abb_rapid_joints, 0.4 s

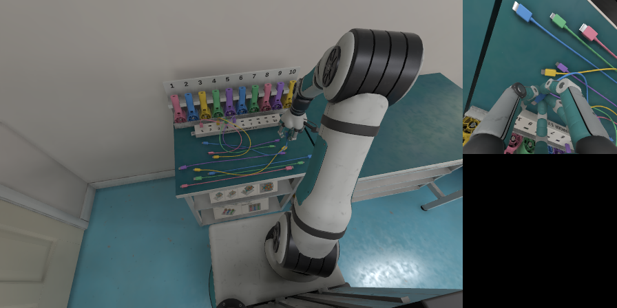R joints 21 25 110 0 42 -91, 531 -181 75, 3 -1 -100, 35 94 0, 15, tips 0 -10 146, 14 -6 144, 8 15 146, -7 18 145, -12 -8 143. Torso joints 622. Base. Head -10 56. Camera 13 173 756, 55 -10 -83, -17 -99 0
MoveAbsJ [21.1,25.5,110.5,0.3,42.4,-90.7], vmax, fine, tool0;
g_MoveTo 14.9;
Set_thumb [0.0,-10.0,145.7];
Set_index [14.0,-5.8,143.7];
Set_middle [7.7,15.4,145.7];
Set_ring [-6.8,17.8,144.6];
Set_little [-11.8,-8.3,143.2];
Set_torso [621.8];
Set_base [0.0,0.0,0.0];
Set_head [-9.8,55.8];

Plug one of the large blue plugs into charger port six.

MoveAbsJ [14.7,26.5,112.0,2.1,30.5,-97.0], vmax, fine, tool0;
g_MoveTo 0.2;
Set_thumb [0.0,2.7,137.9];
Set_index [2.7,-0.8,136.1];
Set_middle [-0.2,-1.4,134.9];
Set_ring [-0.5,1.9,135.8];
Set_little [-1.2,1.3,135.5];
